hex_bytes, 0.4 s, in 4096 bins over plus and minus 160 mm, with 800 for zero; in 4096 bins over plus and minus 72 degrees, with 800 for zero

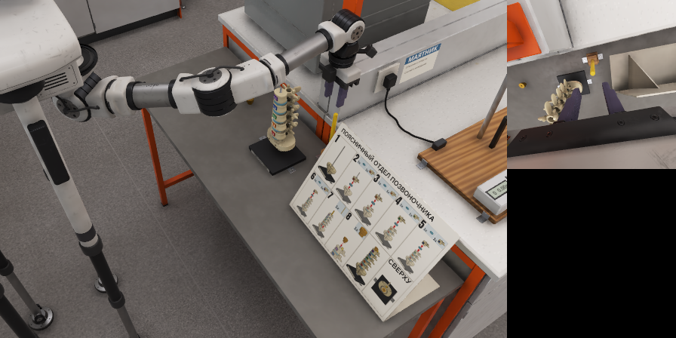R 227 893 1051, -1 100 1, 55 1 -84, 40. Base. Camera 1171, 0 75 66, 100 -1 0

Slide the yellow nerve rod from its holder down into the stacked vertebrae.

82F8288977FB8037F0B12800800800
